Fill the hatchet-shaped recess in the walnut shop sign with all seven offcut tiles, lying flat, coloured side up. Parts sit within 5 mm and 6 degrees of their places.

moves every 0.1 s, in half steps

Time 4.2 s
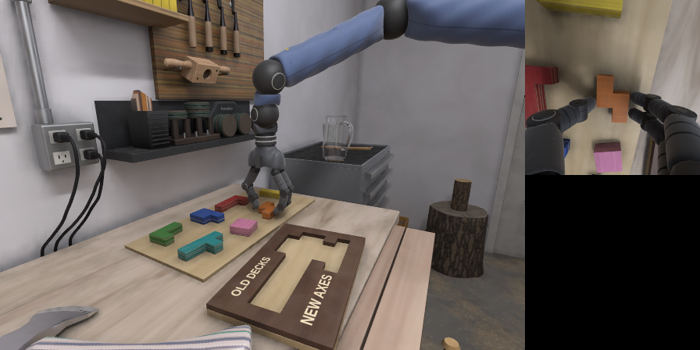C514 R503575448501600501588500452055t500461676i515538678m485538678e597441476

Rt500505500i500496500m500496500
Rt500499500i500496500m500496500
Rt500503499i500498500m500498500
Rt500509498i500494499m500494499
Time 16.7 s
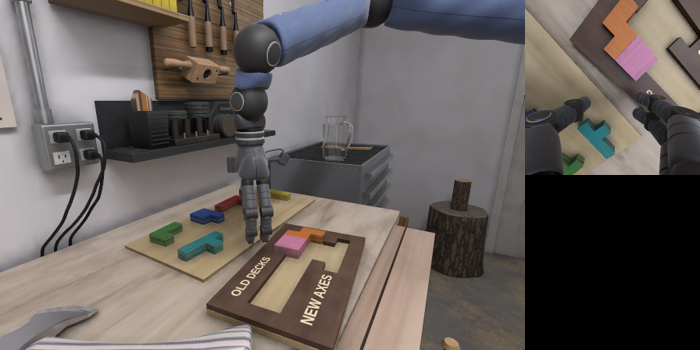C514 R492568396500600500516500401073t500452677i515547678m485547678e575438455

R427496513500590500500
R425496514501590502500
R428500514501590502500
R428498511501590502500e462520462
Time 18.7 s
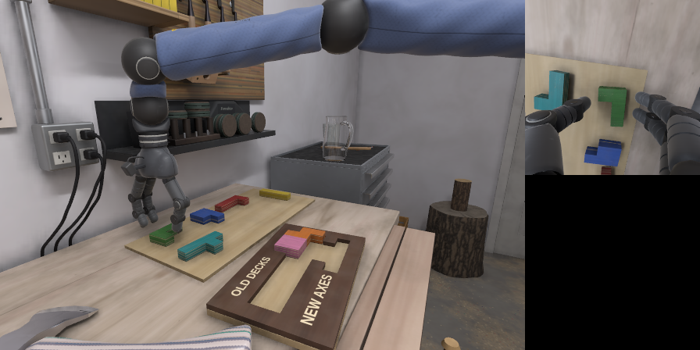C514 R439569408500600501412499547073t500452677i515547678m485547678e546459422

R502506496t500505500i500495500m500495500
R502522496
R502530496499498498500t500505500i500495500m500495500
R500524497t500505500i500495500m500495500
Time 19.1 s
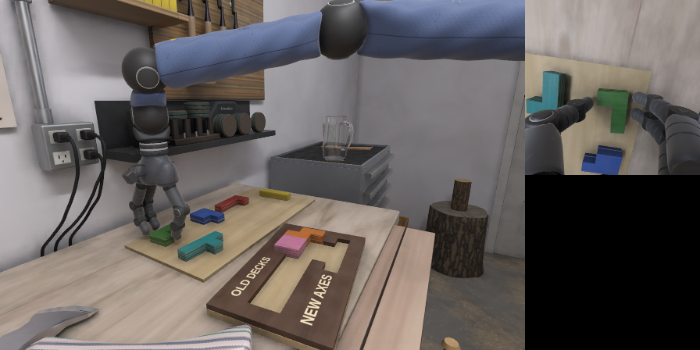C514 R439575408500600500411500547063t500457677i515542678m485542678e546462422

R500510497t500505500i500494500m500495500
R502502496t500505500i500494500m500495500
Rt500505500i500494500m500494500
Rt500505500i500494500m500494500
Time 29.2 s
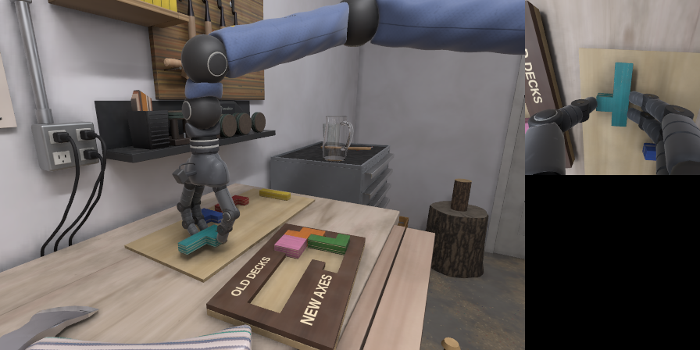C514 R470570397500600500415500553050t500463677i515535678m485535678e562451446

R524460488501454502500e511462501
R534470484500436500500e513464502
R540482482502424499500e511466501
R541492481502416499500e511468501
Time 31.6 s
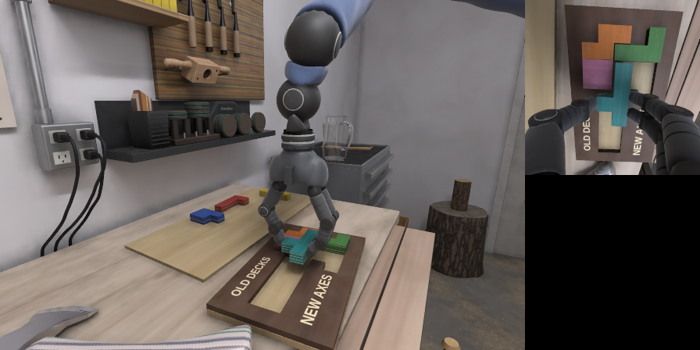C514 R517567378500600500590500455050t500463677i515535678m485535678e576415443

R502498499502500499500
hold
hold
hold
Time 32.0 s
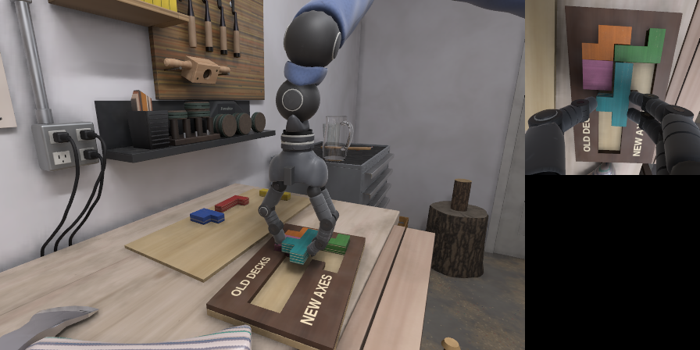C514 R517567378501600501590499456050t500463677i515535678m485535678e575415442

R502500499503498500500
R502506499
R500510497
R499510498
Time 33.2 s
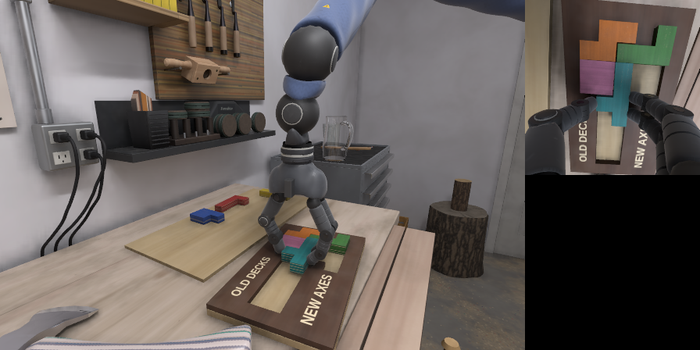C514 R517573378501600501591500458050t500463677i515535678m485535678e573419442

hold
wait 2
R500500497t500508498i500494499m500494499
Rt500499500i500499500m500499500
Rt500498500i500501500m500501500
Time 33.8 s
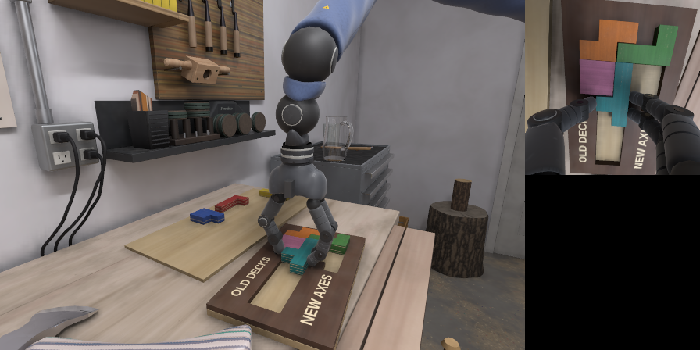C514 R517573379501600502591500458052t500462677i515536678m485536678e573419442

Rt500498500i500503500m500503500
Rt500497500i500504500m500504500
R500496497t500497500i500504500m500504500
R503482497m500502500
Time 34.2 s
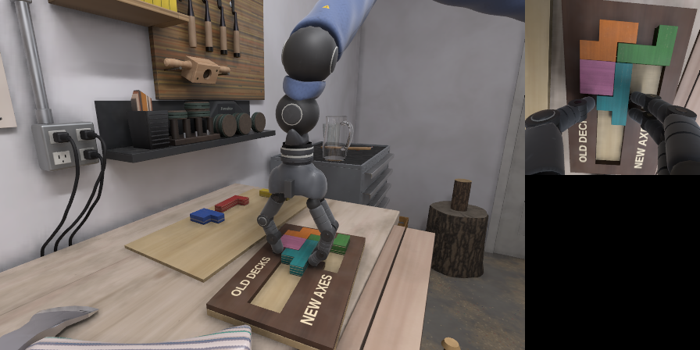C514 R517573378501600502591500458059t500459677i515540678m485540678e573419442

R503470500m500501500
R500470516500494500500
R499478535500484500500e526504533
R496488564500474500500e534520555
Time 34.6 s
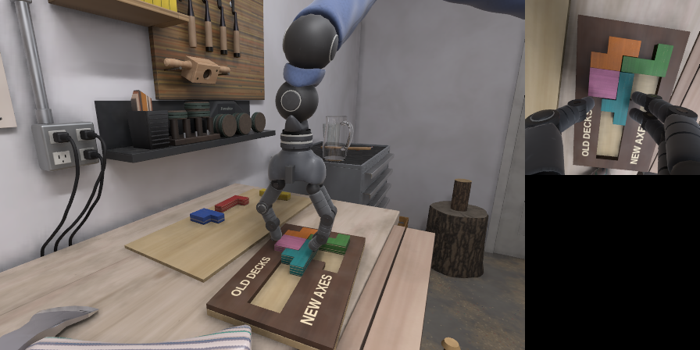C514 R517567384501600502594500466060t500458677i515541678m485540678e577416446

R494496592500464500500e544536573
R493498609500458500500e552538576
R494498616500454500500e556548578
R492496614500454500500e557548573
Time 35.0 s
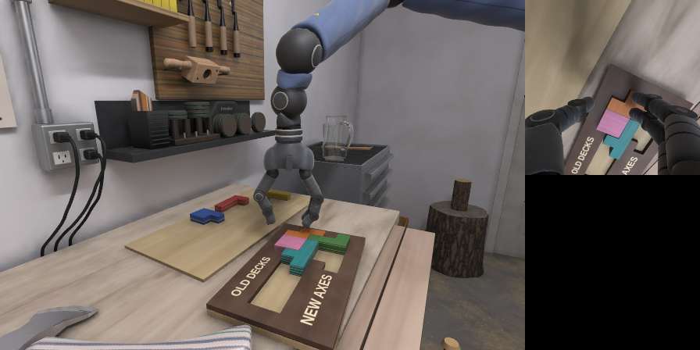C514 R515567409501600501600499497060t500458677i515541678m485540678e589424462

R494498616500452500500e555546564
R492496617502452499500e551540556
R494496619503454500500e549538551
R492498617501454502500e545536543
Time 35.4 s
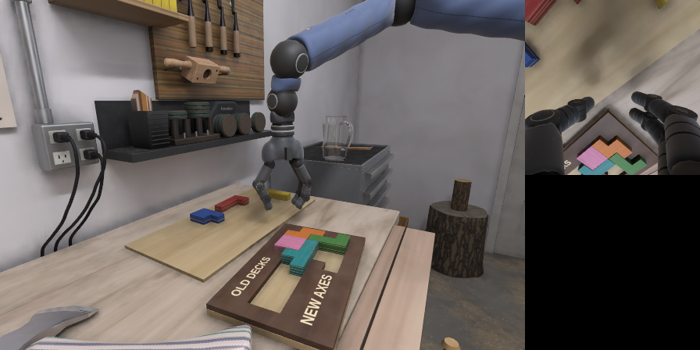C514 R513567435501600500595499532060t500458677i515541678m485540678e601432475

R494498616501452502500e541538539
R492496617501452502500
R492496617501454502500
R491494616503454500500e520526520
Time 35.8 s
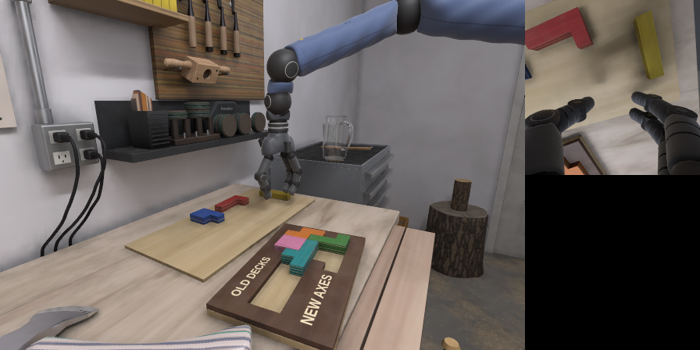C514 R512567462500600500577500564060t500458677i515541678m485540678e609437481

R494496613503454500500e516530518
R495504605501458502500e506522510
R494506589501464502500e502534512
R497506561503474500500e498534510
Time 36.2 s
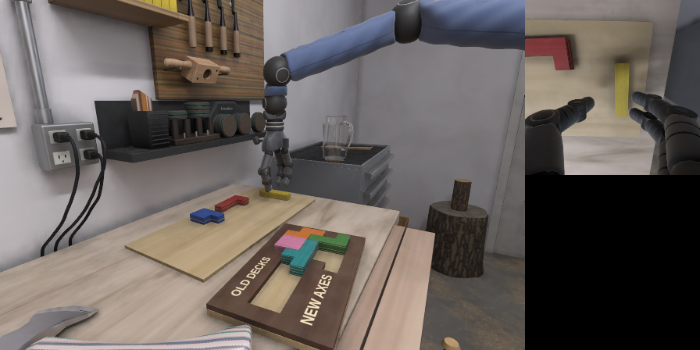C514 R510569484501600500555500583060t500458677i515541678m485540678e613442485

R499506535503484500500
R498502513501492502500
R500498500
hold
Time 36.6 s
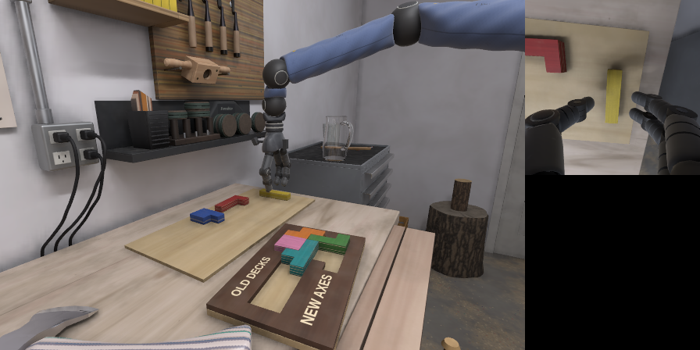C514 R510569487500600500551500586060t500458677i515541678m485540678e613444486

hold
R502514499503500500500t500504500i500495500m500496500
R502528499t500505500m500495500
R500528497t500505500i500495500m500495500
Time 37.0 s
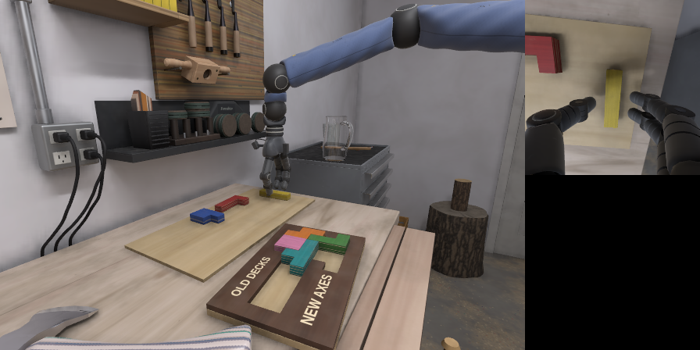C514 R510574487500600501551499586053t500462677i515537678m485537678e612446486

R499516498t500505500i500494500m500495500
Rt500505500i500494500m500495500
R502498496t500505500i500494500m500495500
Rt500505500i500494500m500495500
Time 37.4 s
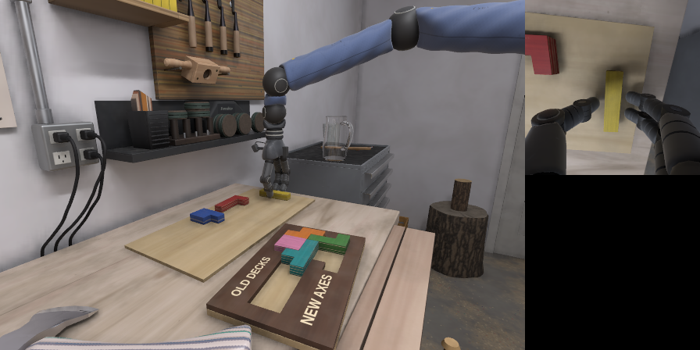C514 R510575487500600501551499586041t500467677i515531678m485531678e612447486

Rt500505500i500494500m500495500
Rt500505500i500494500m500495500
Rt500505500i500494500m500495500
Rt500505500i500494500m500495500
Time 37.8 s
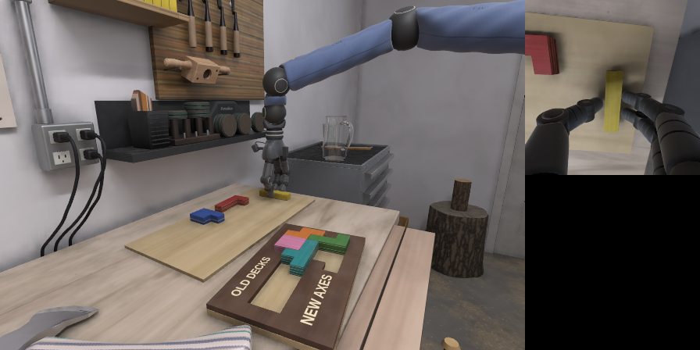C514 R510576487500600501551499586028t500474677i515524678m485525678e612447486

Rt500505500i500494500m500495500
Rt500505500i500494500m500495500
Rt500500499i500500499m500495500
Rt500506498i500495498m500497499
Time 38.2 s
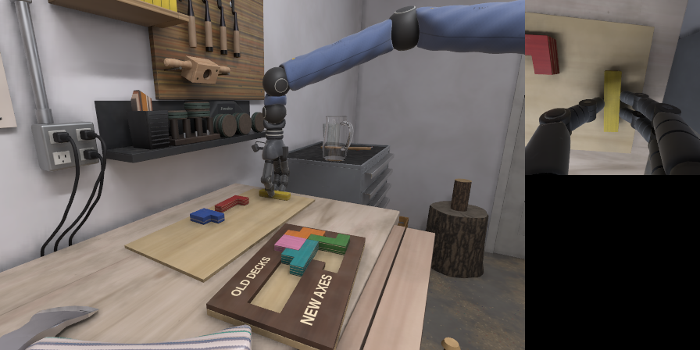C514 R510575487500600501551499586025t500475677i515521679m485522678e612447486

Rt500512495i500491496m500493497
Rt500517494i500487496m500491496
hold
Rt500514495m500490497
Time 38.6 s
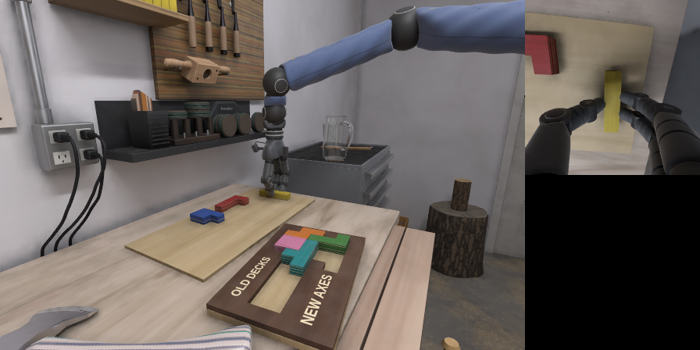C514 R510576487500600501551499586022t500477676i515521678m485522678e612447486

R502494499
R502484499
R502474493
R502464477500506500500
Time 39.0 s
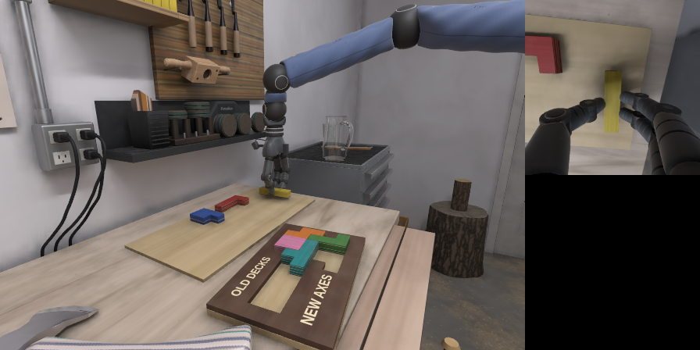C514 R510572486500600501551499586022t500477676i515521678m485522678e613446486

R499458459500512500500
R497460429502522499500
R496468400500532500500
R496482385500538500500e477500488
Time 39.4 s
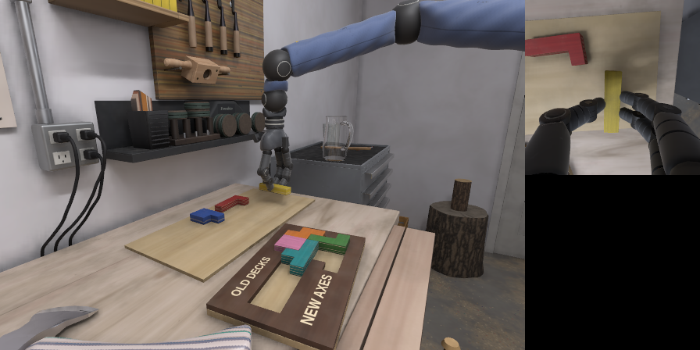C514 R510565470500600502567499574022t500477676i515521678m485522678e612443485

R498492381499540498500e469504485
R497498376499542498500e462512483
R497500376500542500500e462516483
R497498376500542500500e455516478
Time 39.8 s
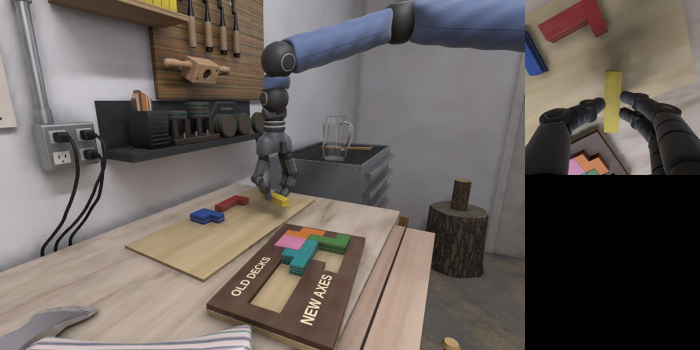C514 R509565443500600502587499550022t500477676i515521678m485522678e605444481

R497496374497542500500e451492468
R497496374497542500500e446478459
R496496375500542500500e444492459
R496496375500542500500e445508463
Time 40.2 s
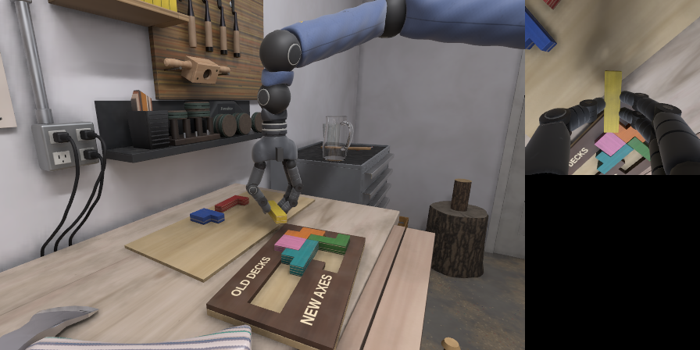C514 R508565416500600502598499520022t500477676i515521678m485522678e593441473

R497498376497542500500e442508457
R497498376497542500500e439484444
R497498376500542500500e437486438
R498496375500542500500e438504443
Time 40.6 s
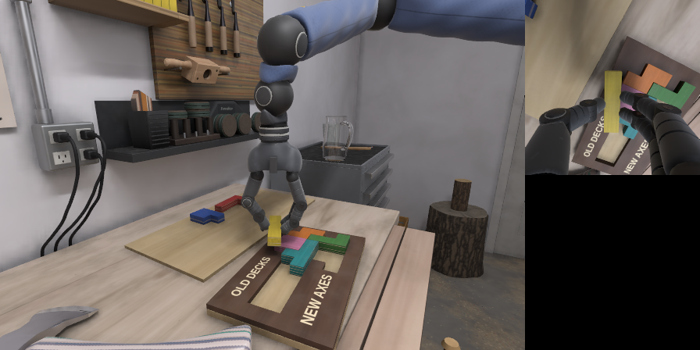C514 R507565389500600502599500488022t500477676i515521678m485522678e579438460

R498498378500542500500e440516446
R497502389498538501500e445520447
R498508405498532501500e453520454
R500506432499522498500e465498456
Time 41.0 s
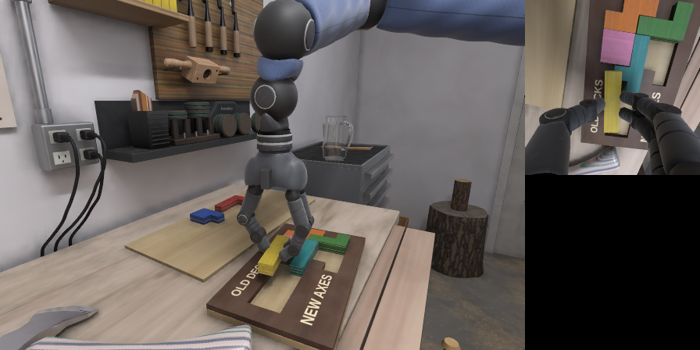C514 R506566367500600501593500462022t500477676i515521678m485522678e567441448

R500506457499514498500e480480464
R502502480e493484482
R500498494
hold
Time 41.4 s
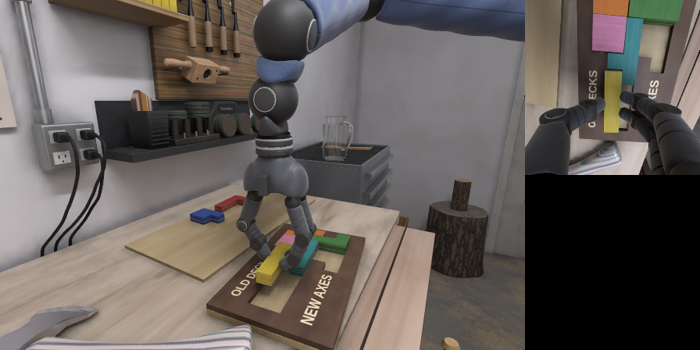C514 R506567364501600501591500458022t500477676i515521678m485522678e564438443

hold
R500498497500504500500
R500500497500506500500
R500506497
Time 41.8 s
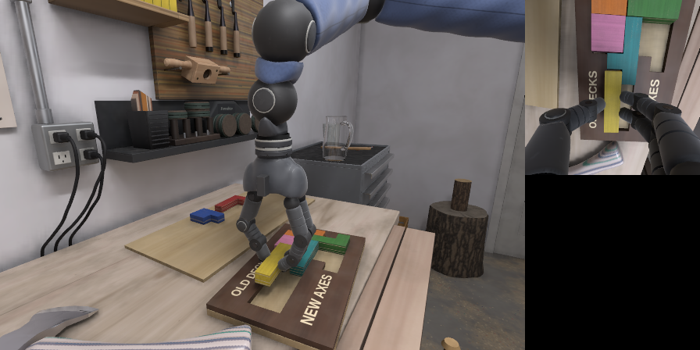C514 R506568364501600501590499456022t500477676i515521678m485522678e564438443

R502512499
R503512497
R505508496
R505504496
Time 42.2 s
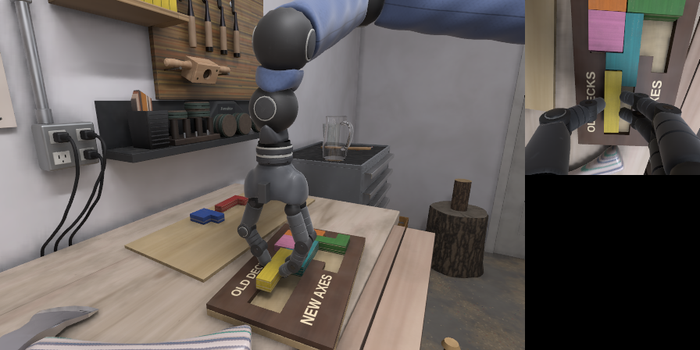C514 R506571364501600501590499456022t500477676i515521678m485522678e564440443

R503504497500502500500
R502506499
R500508497
R499506498
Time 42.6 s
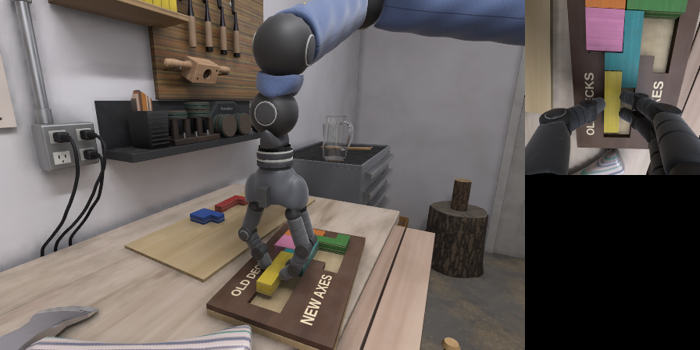C514 R506572364501600501589499455022t500477676i515521678m485522678e563442444

R498504501
R500500500500502500500
hold
hold
R500500497t500510497i500490497m500492497
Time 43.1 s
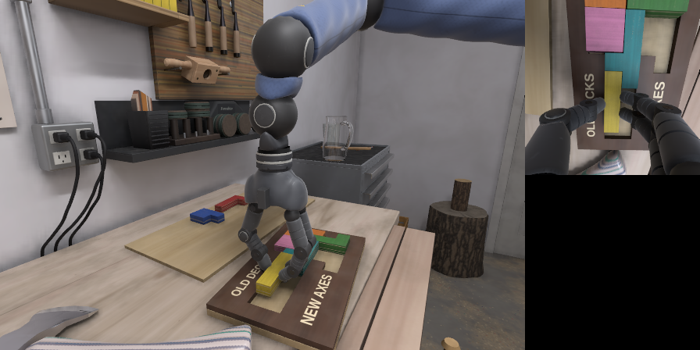C514 R506573364501600500589499454022t500477676i515521678m485522678e563442444

Rt500503499i500497499m500497499
R500500497t500499500i500501500m500501500
Rt500498500i500502500m500502500
Rt500497500i500503500m500503500
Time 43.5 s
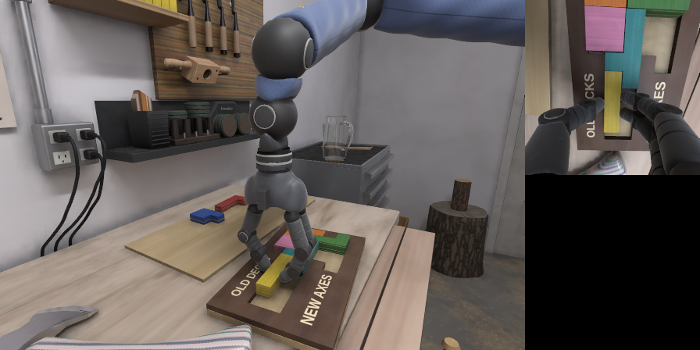C514 R506573364501600500589499454026t500475677i515522679m485523678e563443444

R502496499t500496500i500504500m500504500
R502482499t500492500i500510500m500509500
R500468500500498500500t500493500
R492468512500490500500
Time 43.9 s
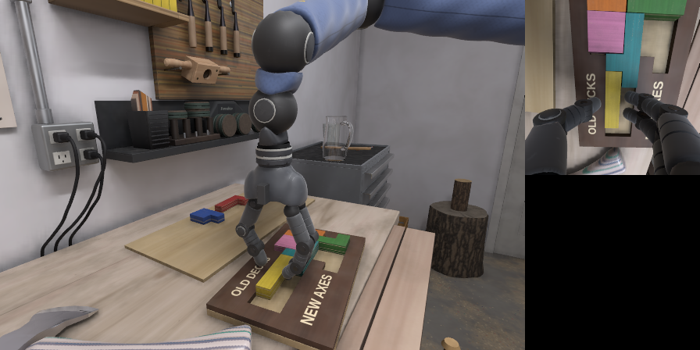C514 R506570365501600500589499455041t500468677i515531679m485531678e564441444

R483478530500480500500t500498500
R470488557500466500500e519482516
R457496579500454500500e521482519
R449498594501446502500e521486519
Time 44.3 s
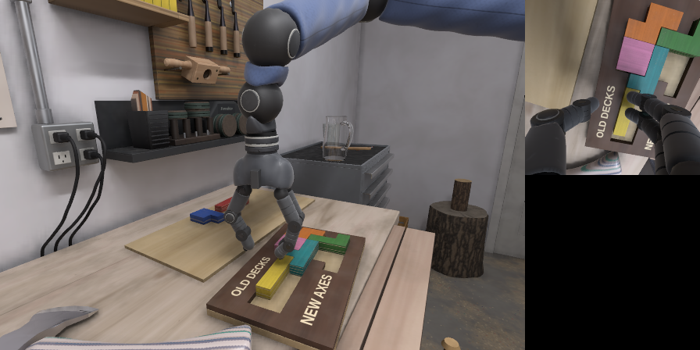C514 R500568377501600500597499478045t500466677i515533679m485533678e568436447

R447496601501442502500e519486516
R447496601501440502500e515486511
R447496601501438502500e510488505
R444496603501438502500e506490500
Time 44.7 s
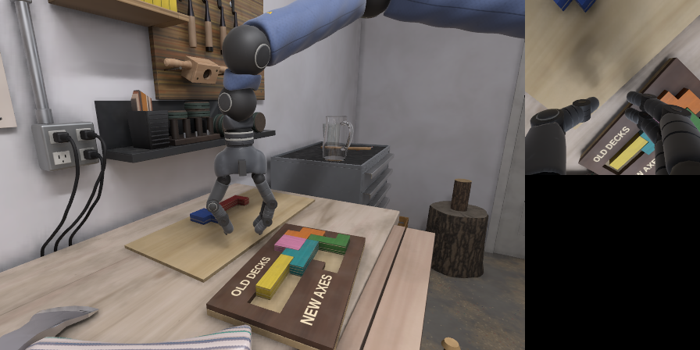C514 R488568399501600501597499523045t500466677i515533679m485533678e571433449

R444496603501438502500e500490494
R445498602501438502500e494494490
R447498598501440502500e488506489
R450500590501446502500e488530502
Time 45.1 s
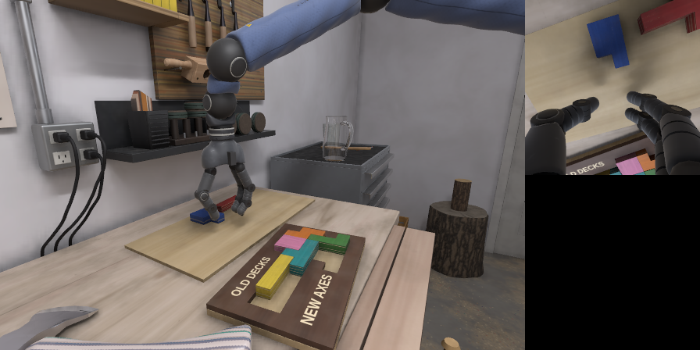C514 R475568423501600501577499564045t500466677i515533679m485533678e571431448

R458504578501454502500e490556516
R473508555501468502500e493558519
R485508531501480502500e493548514
R493502511501490502500e494530505
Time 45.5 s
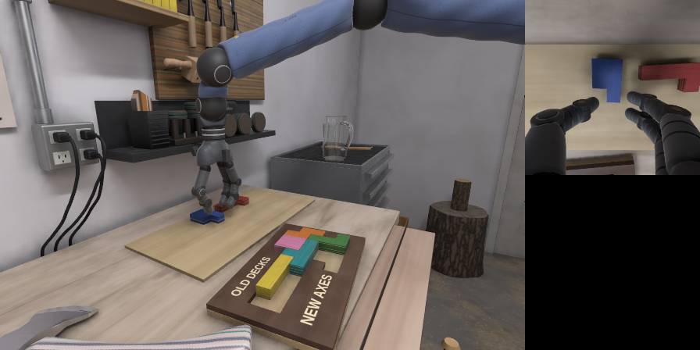C514 R468569436500600500558499582045t500466677i515533679m485533678e570441451

R499498498
hold
hold
R502516499503500500500t500504500i500495499m500496500
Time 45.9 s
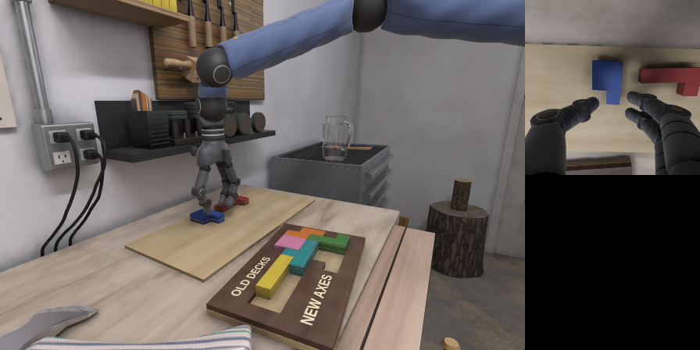C514 R468569436500600501557499582045t500466677i515533679m485533678e570441452

R502530499t500505500i500494499m500495500
R502528499t500505500i500494500m500495500
R500516497t500505500i500495500m500495500
R502506496t500505500i500495500m500495500
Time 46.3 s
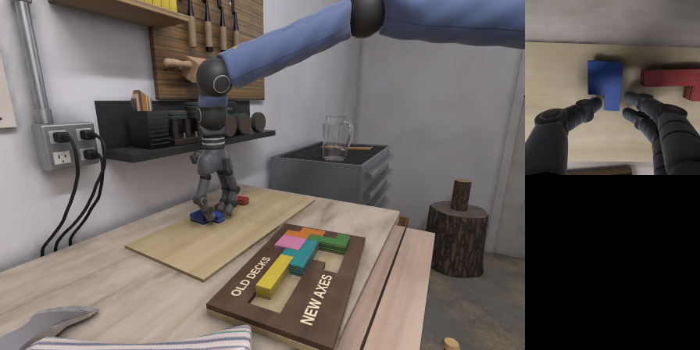C514 R468575437500600502556499583033t500472677i515527678m485527678e569445452

Rt500505500i500495500m500495500
Rt500505500i500495500m500495500
Rt500505500i500495500m500495500
Rt500499500i500500499m500495500
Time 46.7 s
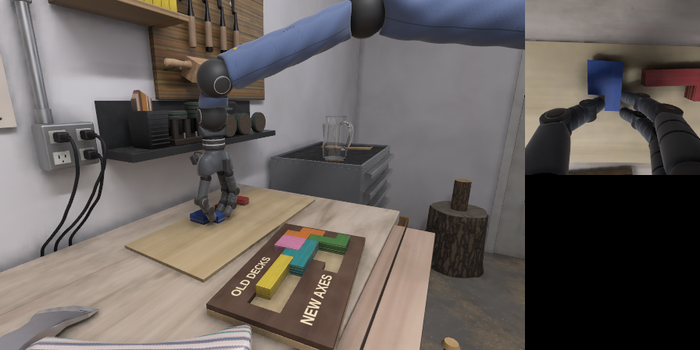C514 R468576436500600502556499583024t500476677i515522679m485523678e569445452

Rt500505498i500496499m500497499
Rt500511496i500492497m500493497
Rt500514495i500490497m500492497
Rt500511497i500493498m500494498
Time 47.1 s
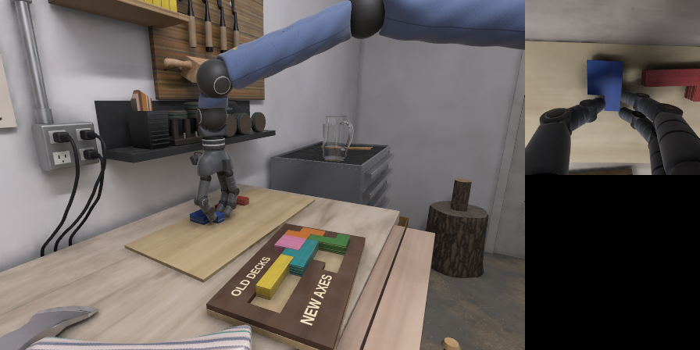C514 R468576436500600502556499583022t500477676i515522678m485521678e569445452

Ri500492498m500493498
R503486497
R503474495t500510496
R513462484500508500500
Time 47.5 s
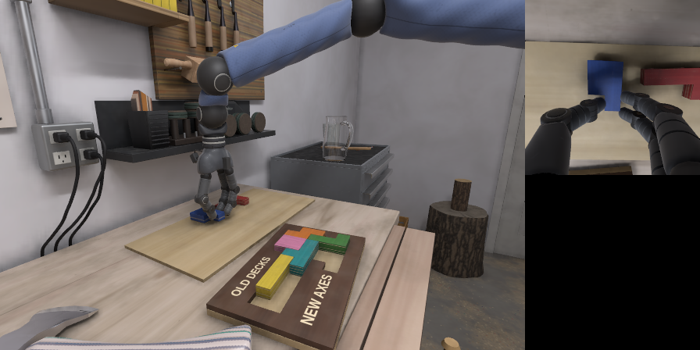C514 R468573436500600502556499583022t500477677i515522678m485522678e569444452

R528456471500516500500
R548458451500528500500t500512496i500490497m500491497
R563468433500540500500t500513495i500489496m500490496
R576482422500546500500t500514495i500488496m500489496
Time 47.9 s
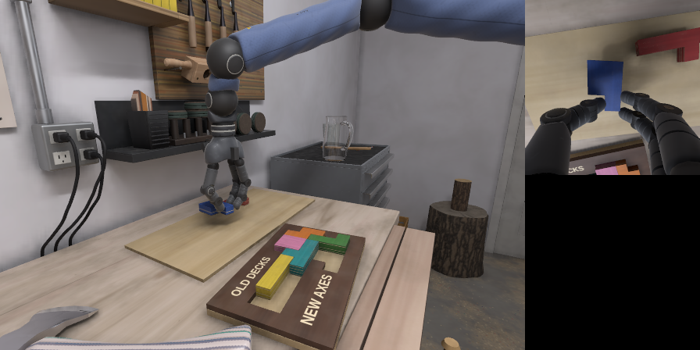C514 R478566427499600502572499569022t500478676i515522678m485522678e576439457

R580492416499550498500e523508527
R582498414499552498500e518508521
R582500411499552498500
R582500411499550498500
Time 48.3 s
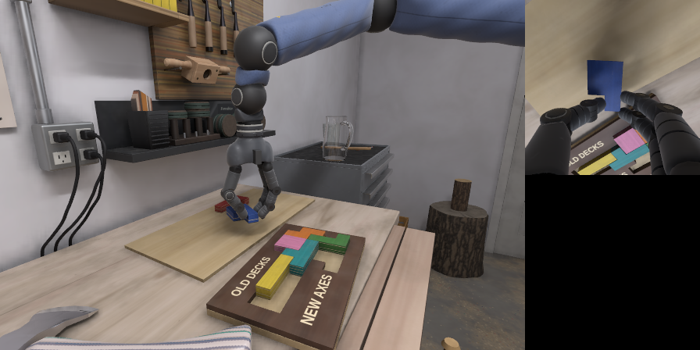C514 R495565409499600502593500537021t500478676i515521678m485521678e581440463

R582498411499552498500
R582498411499552498500e499490496
R583500413497550497500e495474485
R582498411497552497500e492490488
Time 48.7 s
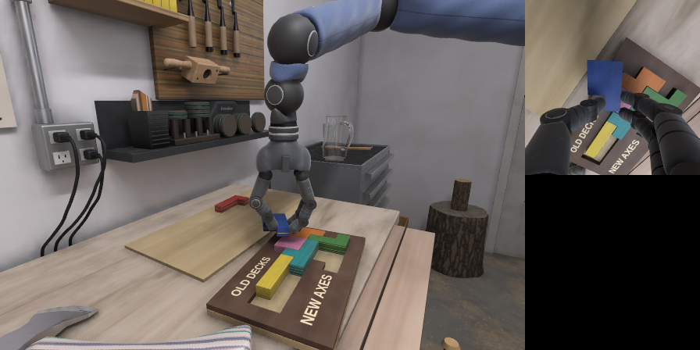C514 R513565390499600501600501499021t500478676i515521678m485521678e582438462

R582500414499552498500e488510492
R574504424499546498500e485516492
R565508434500538497500
R545508451500528497500
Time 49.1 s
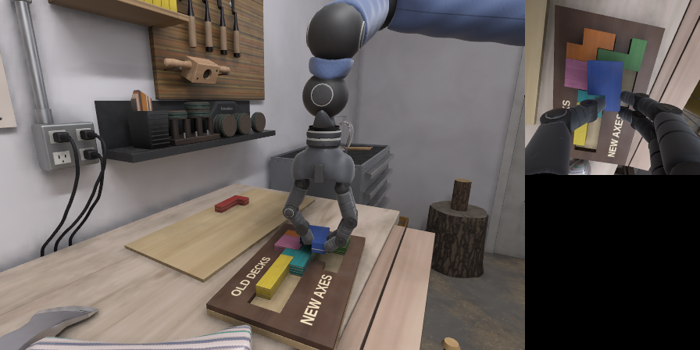C514 R529566374500600501594501465021t500478676i515521678m485521678e578439460

R527506467499516498500
R513504484499508498500
R505500493499502498500
hold
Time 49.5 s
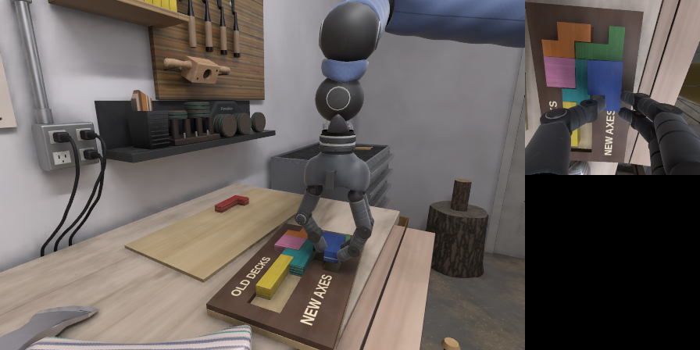C514 R533567370500600501591500458021t500478676i515521678m485521678e577441459

hold
R500500497503502497500
R499502496505504496500
R499506496
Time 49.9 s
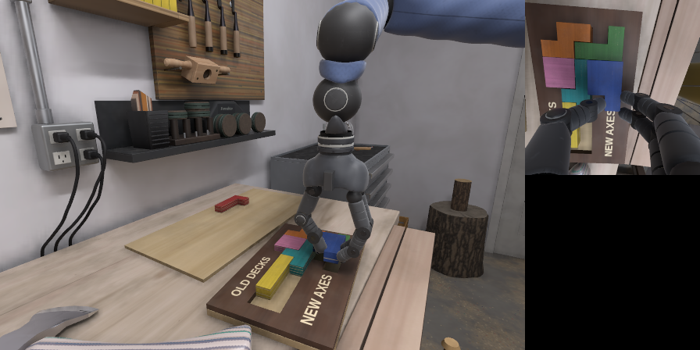C514 R533568370502600502590499456021t500478676i515521678m485521678e575441457

R500510497
R503512500
R501510502
R500506500t500510497i500492498m500493498
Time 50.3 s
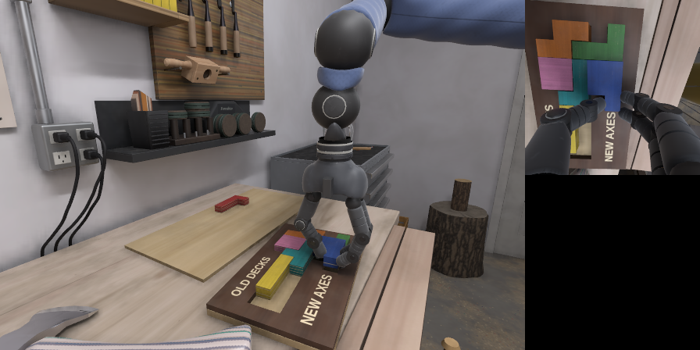C514 R533570370502600502590499456021t500478676i515521678m485521678e575443457

R500504497
R502506496501502502500
R500508497i500492497
R500506497
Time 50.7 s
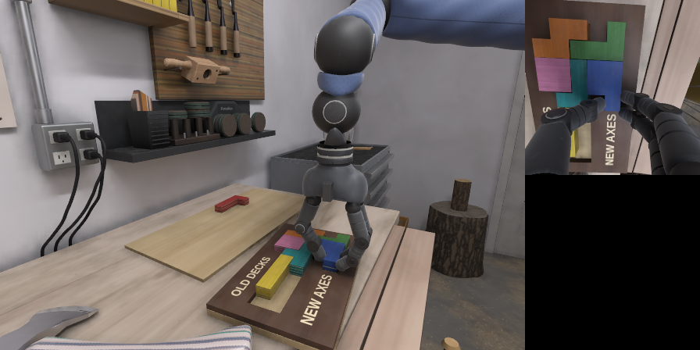C514 R532572370502600502590499456022t500477677i515522678m485522678e574445457

R500502494
hold
R500498497
hold
hold
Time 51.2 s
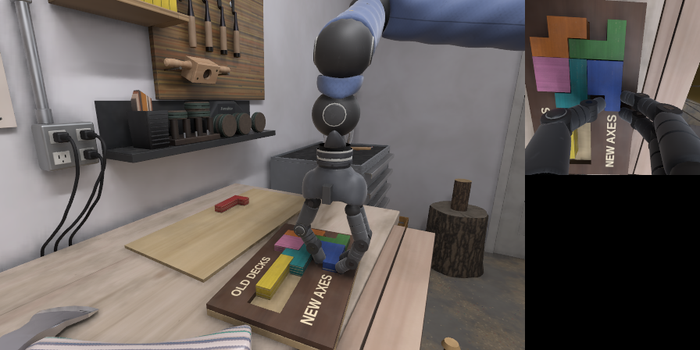C514 R532573370502600502590499455022t500477677i515522678m485522678e574445457

R500498497t500508497i500494498m500495498
R500500497t500503499i500498499m500498499
Rt500499500i500501500m500501500
Rt500498500i500502500m500502500
Rt500497500i500503500m500503500
